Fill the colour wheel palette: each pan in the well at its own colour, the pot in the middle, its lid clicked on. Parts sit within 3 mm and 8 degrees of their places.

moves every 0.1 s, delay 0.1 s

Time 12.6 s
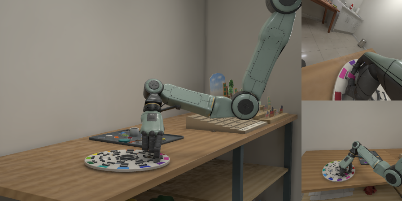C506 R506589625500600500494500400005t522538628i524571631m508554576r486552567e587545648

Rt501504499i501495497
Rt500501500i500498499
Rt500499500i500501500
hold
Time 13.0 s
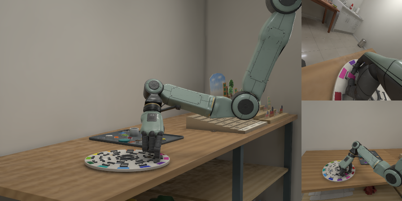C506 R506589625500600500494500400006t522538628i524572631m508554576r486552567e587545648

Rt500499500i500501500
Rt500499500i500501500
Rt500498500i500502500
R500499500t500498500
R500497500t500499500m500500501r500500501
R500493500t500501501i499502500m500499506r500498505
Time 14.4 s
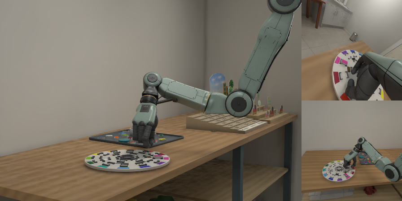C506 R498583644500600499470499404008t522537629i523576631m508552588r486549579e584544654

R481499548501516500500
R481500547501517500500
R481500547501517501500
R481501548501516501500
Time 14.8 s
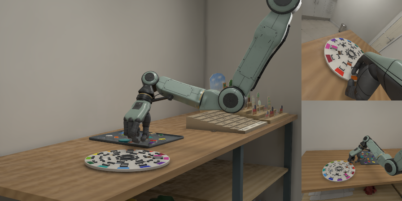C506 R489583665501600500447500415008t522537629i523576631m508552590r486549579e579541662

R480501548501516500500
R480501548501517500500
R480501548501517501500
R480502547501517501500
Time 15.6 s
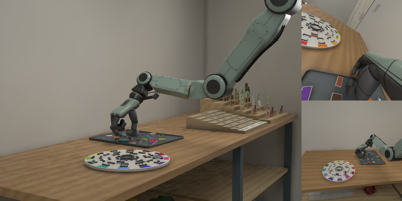C506 R470585710500600499411500454008t522537629i523576631m508552590r486549579e566527682

R481503544501516500500
R484503538501514501500
R487504531501511501500
R490504522501508501500
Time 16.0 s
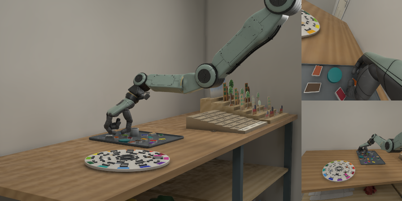C506 R464586726501600499404500472008t522537629i523576631m508552590r486549579e561519689

R493503514501505501500
R496502506
R498501501501501500500
hold
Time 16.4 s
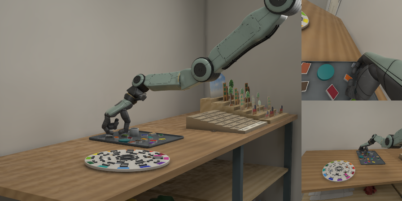C506 R461587732500600499402500478008t522537629i523576631m508552590r486549579e557513693

hold
R500504499
R500508499500501500500
R500509499
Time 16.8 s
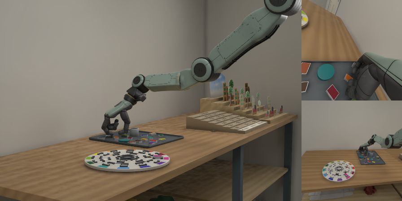C506 R461589731500600500402500479008t522537629i523576631m508552590r486549579e557513693

R500509500
R500506500
R500504501
hold
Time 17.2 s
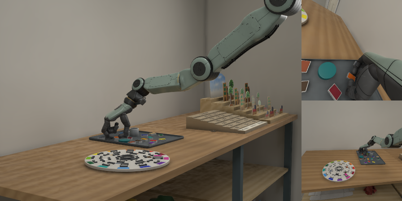C506 R461592731500600500402500480008t522537629i523576631m508552590r486549579e556512693

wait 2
Rt500501500i500498500
Rt500504500i501494500
hold
Rt500500499i500497500
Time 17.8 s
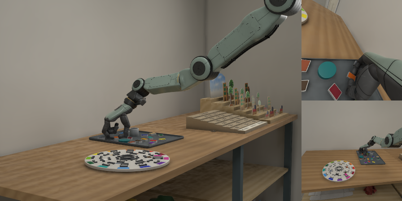C506 R461592731500600500402500480005t522538629i524573631m508552590r486549579e556512693

Rt500500498i500498498m500500499
Rt501503498i501496497m500500497r500500497
Rt501506498i501495497m500499496
R500498500m500500496r500500496
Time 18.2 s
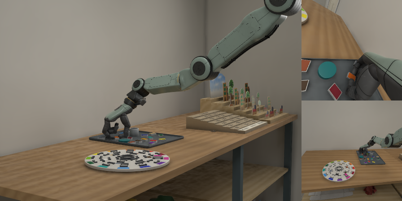C506 R461592731500600500402500480005t522538628i524572630m508552587r486549577e556512693

R500496500t501506498i501495498m500500496r500500497
R500494500m500500496r500500497
R500492498t500506498i501494498m500500496r500500497
R502490491500501500500m500500496r500501497
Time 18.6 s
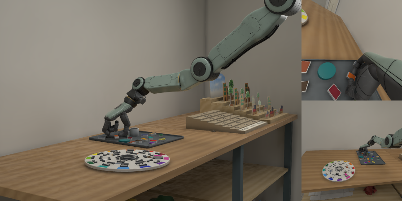C506 R461590731500600500402500480004t523539628i524572631m508552583r487549574e557513693

R504490483500502500500
R507492474500503500500m500500496r500501497
R508493467500503500500
R510496460500504500500m500501497r500501497
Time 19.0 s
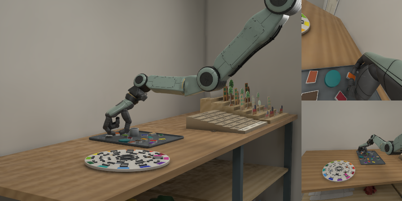C506 R463586722500600500401500483004t522539628i524572631m508552578r486550570e562522686

R511497454500504500500
R512498451500504500500
R512498450499505500500
R512499450499505499500
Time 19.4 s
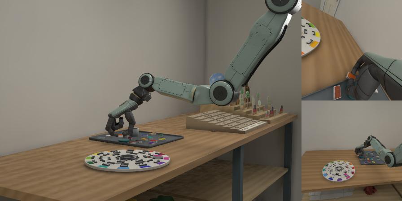C506 R468585702499600501401499490005t522539628i524572631m508553576r486551568e573535672

R512500450499505499500
R512501450500505500500
R512501450500505500500
R512501451499504499500
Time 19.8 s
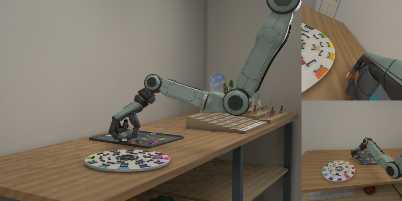C506 R474585680499600501400499498005t522539628i524572631m508553576r486551568e583543659

R512502453499504499500
R510503459500504500500
R508503466500503500500
R506503474499502500500
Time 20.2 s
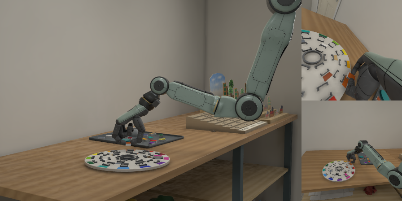C506 R480585659500600501400500505005t522539628i524572631m508553576r486551568e593547650

R504504482499502500500
R502503491
hold
hold
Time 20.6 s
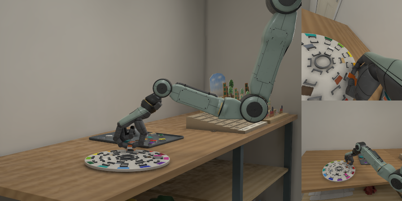C506 R481587654500600500400500507005t522539628i524572631m508553576r486551568e595548648

R501502500
R501504500
R501505500
R500504500
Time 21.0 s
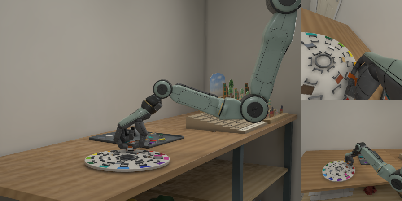C506 R481588654500600500400500507005t522539628i524572631m508553576r486551568e595548648

R500504500
R500504500
hold
hold
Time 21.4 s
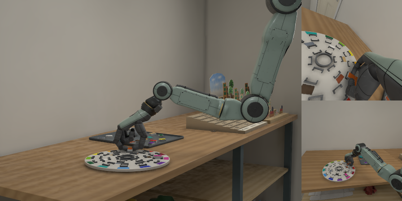C506 R481589654500600500400499507005t522539628i524572631m508553576r486551568e596548648

R501502500501500500500t501504499i500495498m500501500r500501499
Rt500501499i500498499r500501500
Rt500499500i501500500m500499500r500499500
Ri500501500m500499500r500499501
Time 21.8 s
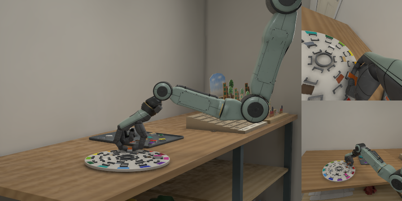C506 R481589654499600501400499507005t522539628i524572631m508554576r486552568e596548648

Rt500499501
Rt500498500i500501499
R500500500t500496500i500502499
Rt500493500i499508499m500500504r500499503
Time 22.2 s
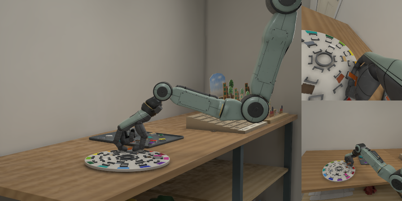C506 R481590654500600501400500507009t522536628i524575631m508553576r486550568e596548648

Ri498509499m500500507r500499506
Rt500497501i499505500m500501509r500499507
R500499500m500500507r500499507
R500498500m500500506r500499505
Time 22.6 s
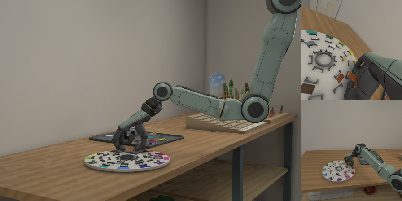C506 R481590654500600501400499507018t522531629i523582630m508553584r487549575e596548648

R500497500i500499500r500499504
R500493500m500500503r500500502
R500490502
R499489509500501500500
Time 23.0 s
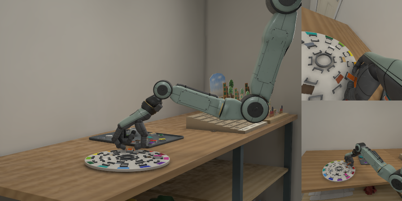C506 R481587654499600501400499507017t522531629i523581631m508553589r487548579e596548648

R498490518500502500500
R497492529499503500500
R496495538500505500500
R495497544500506500500
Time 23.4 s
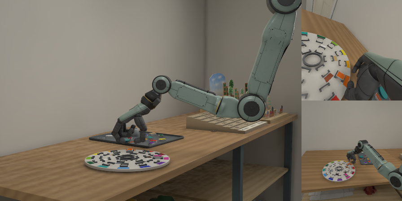C506 R480583666499600501401499512017t522531629i523581631m508553590r487548580e593547651

R495498548500507500500
R495498551500507500500
R495499550500506500500
R494499550501506500500
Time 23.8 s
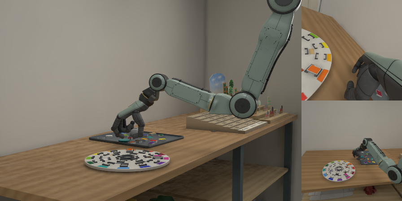C506 R478583685500600500402500521017t522531629i523581631m508553590r487548580e588545656

R495500550501507500500
R495501550501507500500
R495501551501507500500
R495501551500507500500
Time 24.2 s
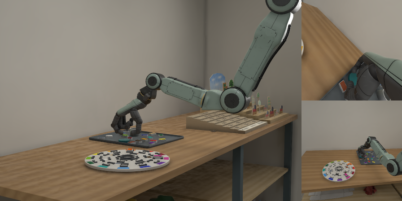C506 R475583711500600500405500532017t522531629i523581631m508553590r487548580e580540667

R495502550500507500500
R495502548501507501500
R495502546501506501500
R496503540501505500500
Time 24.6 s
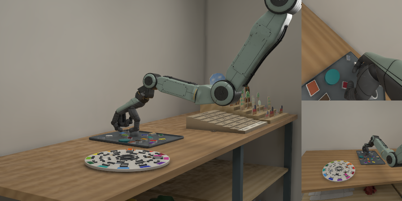C506 R472584730500600499408500540017t522531629i523581631m508553590r487548580e575535675

R496503533501504500500
R497504523501503500500
R498504515501502500500
R500502507
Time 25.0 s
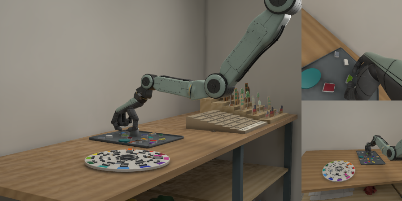C506 R471586743500600499411501545017t522531629i523581631m508553590r487548580e570529683

hold
hold
hold
R499505500
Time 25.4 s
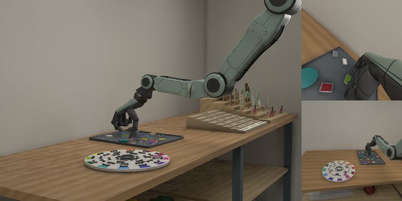C506 R471586744500600500411500545017t522531629i523581631m508553590r487548580e569528684

R499509500500501500500
R500510500
R500509500
R500506500
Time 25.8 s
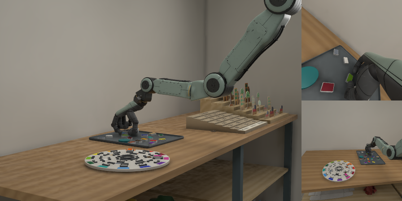C506 R471590744500600500411500546017t522531629i523581631m508553590r487548580e569528684

R500503500
R500502500
hold
hold
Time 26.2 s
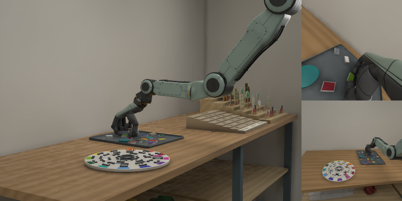C506 R471591744500600500411500546017t522531629i523581631m508553590r487548580e569528684

Rt500502500i500498500
Rt501505499i501495500
hold
Ri500495500
Rt500499499i500499499
Rt500501499i500497498m500500498r500500499
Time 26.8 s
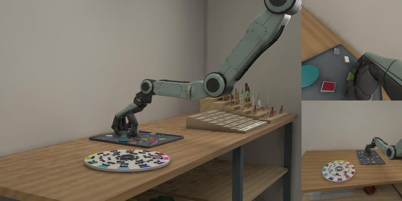C506 R471591744500600500411500546012t522534629i523578631m508553590r487548580e569528684

Rt500504498i501495497m500499496r500500496
Rt501505498
Rt501506498i501494498m500500496r500500496
R500499500m500500496r500500497
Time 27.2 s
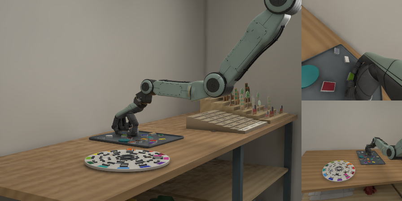C506 R471591744500600500411500546012t522534629i523577630m508552586r487549576e569528684

R500497500t500506498m500500496r500500497
R500494500m500500496r500501497
R500491498
R499490491500499500500m500500496r500501497
